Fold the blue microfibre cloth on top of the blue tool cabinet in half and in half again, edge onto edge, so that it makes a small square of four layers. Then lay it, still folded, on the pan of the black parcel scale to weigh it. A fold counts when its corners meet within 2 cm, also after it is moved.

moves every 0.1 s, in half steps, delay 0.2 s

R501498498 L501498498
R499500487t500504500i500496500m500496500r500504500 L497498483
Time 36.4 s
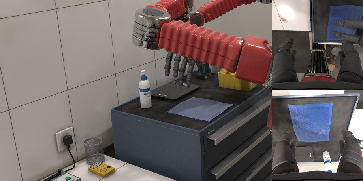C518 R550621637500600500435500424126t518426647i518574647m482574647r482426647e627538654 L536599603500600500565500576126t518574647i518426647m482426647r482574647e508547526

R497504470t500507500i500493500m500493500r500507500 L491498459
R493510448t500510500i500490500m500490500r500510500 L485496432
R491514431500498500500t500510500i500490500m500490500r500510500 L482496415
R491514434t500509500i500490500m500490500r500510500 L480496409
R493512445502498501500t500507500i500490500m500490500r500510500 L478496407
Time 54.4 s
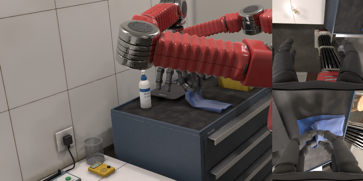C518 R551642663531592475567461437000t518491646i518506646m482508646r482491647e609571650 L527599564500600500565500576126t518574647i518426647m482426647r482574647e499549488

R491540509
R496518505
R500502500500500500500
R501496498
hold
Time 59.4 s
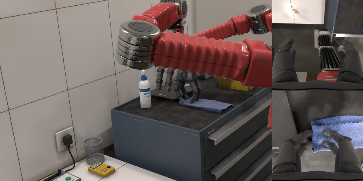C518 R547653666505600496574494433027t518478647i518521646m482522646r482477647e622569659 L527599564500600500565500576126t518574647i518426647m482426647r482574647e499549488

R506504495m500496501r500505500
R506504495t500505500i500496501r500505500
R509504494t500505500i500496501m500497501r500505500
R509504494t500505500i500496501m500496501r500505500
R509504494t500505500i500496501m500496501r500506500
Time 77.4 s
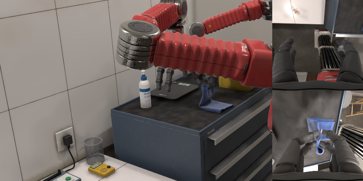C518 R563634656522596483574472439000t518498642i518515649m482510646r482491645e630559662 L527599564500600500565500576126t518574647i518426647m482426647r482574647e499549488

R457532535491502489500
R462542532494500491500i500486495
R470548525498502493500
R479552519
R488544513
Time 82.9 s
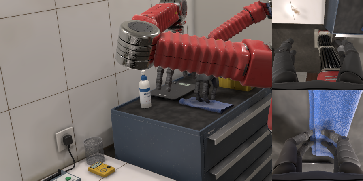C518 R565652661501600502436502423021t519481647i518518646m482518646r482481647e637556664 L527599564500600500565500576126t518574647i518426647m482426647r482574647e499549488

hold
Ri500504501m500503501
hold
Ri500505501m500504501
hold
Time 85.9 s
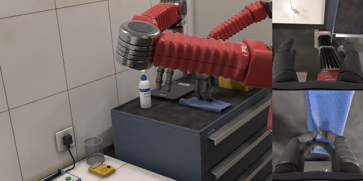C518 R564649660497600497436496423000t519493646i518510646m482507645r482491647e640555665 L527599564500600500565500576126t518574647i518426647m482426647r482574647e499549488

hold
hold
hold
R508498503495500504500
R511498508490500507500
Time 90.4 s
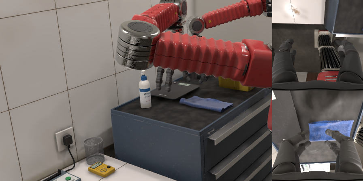C518 R556630667500600500573500432043t518471647i518529647m482529647r482471647e636554663 L527599564500600500565500576126t518574647i518426647m482426647r482574647e499549488

hold
R501498498
hold
hold
R501496498
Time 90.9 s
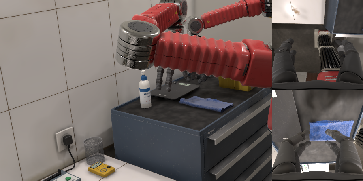C518 R555630667501600500574500432043t518471647i518529647m482529647r482471647e635554663 L527599564500600500565500576126t518574647i518426647m482426647r482574647e499549488

hold
R501494498
hold
hold
hold
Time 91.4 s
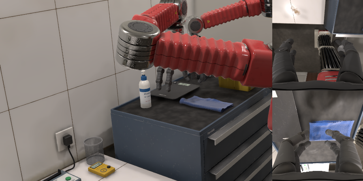C518 R555630667501600500574500432043t518471647i518529647m482529647r482471647e635554663 L527599564500600500565500576126t518574647i518426647m482426647r482574647e499549488

R494508498t500504500i500496500m500496500r500504500
R480528500498502499500t500503499i500496499m500496499r500504499
R470552500495506496500t500511497i500484496m500484496r500516496
R466572502494508495500t500502500i500498500m500498500r500502500
R473578500494506495500t500505499i500493498m500493498r500507498
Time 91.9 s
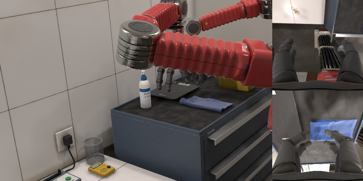C518 R552636667502600499573498431032t518475646i518524646m482523646r482476646e630558662 L527599564500600500565500576126t518574647i518426647m482426647r482574647e499549488

R484570498t500497502i500505502m500505502r500495502
R494554498t500498501
R498536499
R500522500
R501512498
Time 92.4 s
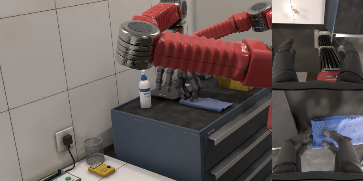C518 R547652667504600495571494429031t518476647i518523647m482523647r482476647e623568659 L527599564500600500565500576126t518574647i518426647m482426647r482574647e499549488

R504508498m500501500
hold
R503506500
Rm500502501
R503504500
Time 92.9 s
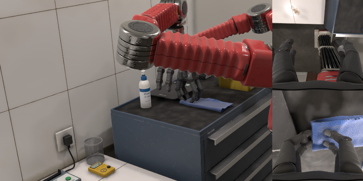C518 R547653667504600495571494429032t518476647i518523646m482523646r482476647e622569659 L527599564500600500565500576126t518574647i518426647m482426647r482574647e499549488

Rm500502501
Ri500501501
hold
hold
R504504498t500504500i500498501m500498501r500504500
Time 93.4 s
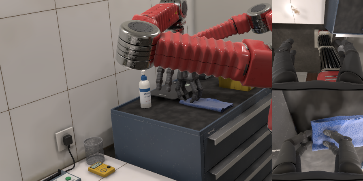C518 R547653667504600495571494429032t518476647i518524646m482523646r482476647e622569659 L527599564500600500565500576126t518574647i518426647m482426647r482574647e499549488

R506504495t500505500i500496501m500496501r500505500
R508504493t500505500i500495500r500505500
R509506491t500505500i500495500m500496500r500505500
R508504493t500505500i500495500m500495500r500505500
R508504493t500505500r500505500
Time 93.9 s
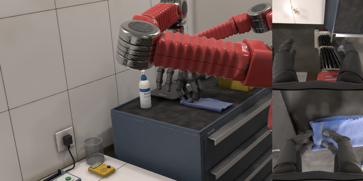C518 R548653666504600495571494429021t518482647i518519646m482518646r482481647e623568659 L527599564500600500565500576126t518574647i518426647m482426647r482574647e499549488

R508504493t500505500i500496501m500497501r500505500
R509504491t500505500i500497501m500497501r500505500
R509504491t500506500i500497501m500497501r500506500
R509504491t500506500i500497501m500497501r500506500
R509504494t500506499i500497501m500496501r500508499
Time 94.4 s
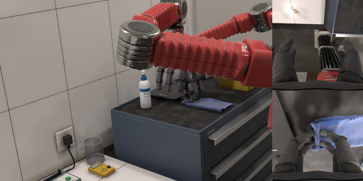C518 R550653665504600496571494429008t518488647i518512646m482512646r482486648e625568660 L527599564500600500565500576126t518574647i518426647m482426647r482574647e499549488

Ri500496500m500496500r500509498
Rt500502499i500495500m500494500r500504498
Rt500507497i500493497m500493497r500511495
Rt500517492i500480490m500480490r500525488
R504506498t500526486i500469482m500469481r500536479
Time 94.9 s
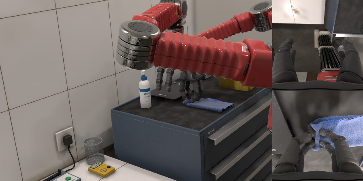C518 R550652664504600496571494429005t518489648i518510647m482510647r482486648e626567661 L527599564500600500565500576126t518574647i518426647m482426647r482574647e499549488

Rt500527484i500466478m500465478r500538476
Rr500535478
Ri500466479m500466478
R505486496508500506500
R514464491521500518500
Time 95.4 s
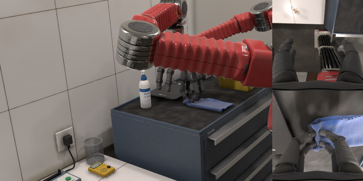C518 R550653664504600495571494429003t518492647i518510646m482510646r482491646e626567661 L527599564500600500565500576126t518574647i518426647m482426647r482574647e499549488

R526444482529498528500
R537434470532496534500
R548436458533496536500
R557448450532496534500
R562464442529494531500
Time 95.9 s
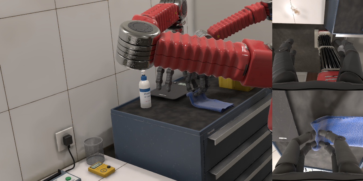C518 R556640660480596519569528433002t518491647i518509646m482509646r482491646e643555665 L527598564500600500565500576126t518574647i518426647m482426647r482574647e499549488

R570484435527494527500
R574506433522494521500m500467479e540514507
R570530437515494511500
R555550448508494503500
R540566462
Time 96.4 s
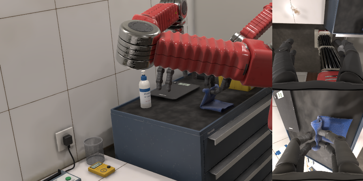C518 R573638645460584537563554445002t518491647i518509645m482509646r482491647e657556668 L527598564500600500565500576126t518574647i518426647m482426647r482574647e499549488

R525558476
R513532489
hold
hold
hold
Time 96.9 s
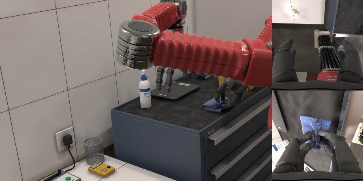C518 R579650639459584537564555447002t518491647i518509645m482509646r482491647e656564669 L527599564500600500565500576126t518574647i518426647m482426647r482574647e499549488

hold
hold
R500500500
hold
hold
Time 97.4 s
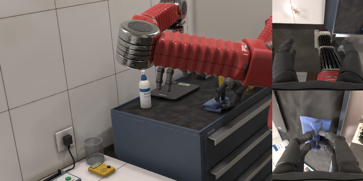C518 R579650639460584537564555447002t518491647i518509645m482509646r482491647e656564669 L527599564500600500565500576126t518574647i518426647m482426647r482574647e499549488

hold
R504494498t500525485i500470482m500469481r500533479
R506490495t500511493i500485492m500485491r500517490
R506486495t500491498i500508500m500508499r500493498
R506484495t500481500i500520502m500519501r500481500
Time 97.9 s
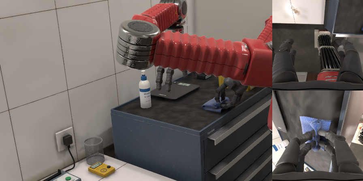C518 R579649639460584537564555447003t518490647i518509645m482509646r482490647e656564669 L527599564500600500565500576126t518574647i518426647m482426647r482574647e499549488

R510480493t500480500i500523502m500521501r500478501
R514478488t500486500
R521470481t500496499i500506500m500506500r500493500
R525464479498500499500t500501500r500499500
R519464487491500489500
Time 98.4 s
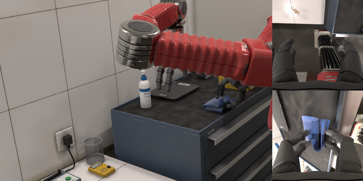C518 R582644637459584537564555447045t518469646i518530647m482530646r482470646e658562669 L527599564500600500565500576126t518574647i518426647m482426647r482574647e499549488

R508468496479500477500i500499500m500499500
R495472511472502470500
R485476521469502465500
R475478534465500462500
R469478539466500465500e466480492
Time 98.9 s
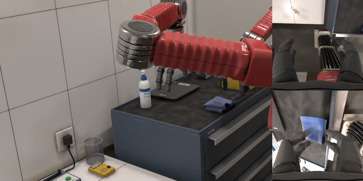C518 R584638637477595522573532439043t518471646i518529646m482529646r482470646e661554668 L527599564500600500565500576126t518574647i518426647m482426647r482574647e498549488

R468482541471500472500e460488493
R471486536481500481500e462496495
R481492526490500490500
R491496513496500495500
R498498506
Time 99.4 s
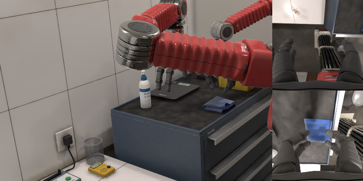C518 R577634646499600501576502435042t518471646i518529646m482529646r482470646e653551667 L527599564500600500565500576126t518574647i518426647m482426647r482574647e499549488

R499496502
R500498500500500500500
hold
hold
hold
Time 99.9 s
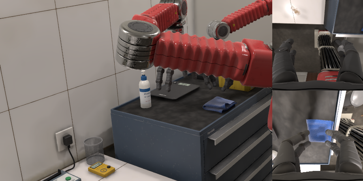C518 R576634647500600500576500435042t518471646i518529646m482529646r482470646e652552666 L527599564500600500565500576126t518574647i518426647m482426647r482574647e499549488

hold
hold
R504496498
hold
hold
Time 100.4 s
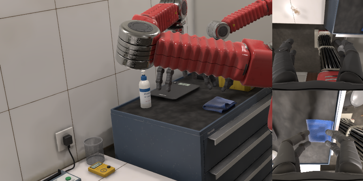C518 R576634646500600500576500435042t518471646i518529646m482529646r482470646e652552666 L527599564500600500565500576126t518574647i518426647m482426647r482574647e499549488

hold
R500514493500504500500
R499542482500510500500
R499562477500512500500
R499566482500508500500
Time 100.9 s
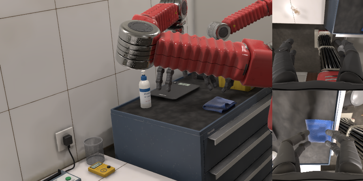C518 R576638645500600500574500433042t518471646i518529646m482529646r482470646e651553667 L527599564500600500565500576126t518574647i518426647m482426647r482574647e499549488

R500558490500506500500
R501542496
R501524498
R501512498
R502506497
